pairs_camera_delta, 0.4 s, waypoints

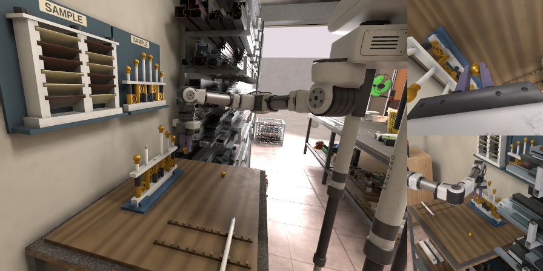R -75 56 858, -4 97 24, 83 16 -53, 21. Base. Camera 447, 4 -97 -24

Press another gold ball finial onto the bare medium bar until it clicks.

position x=-87 y=-38 z=-80 rotation rx=+0.0 ry=+7.8 rz=+1.9 grip=-21 | base forward=+0 left=+0 turn_left=+0.0
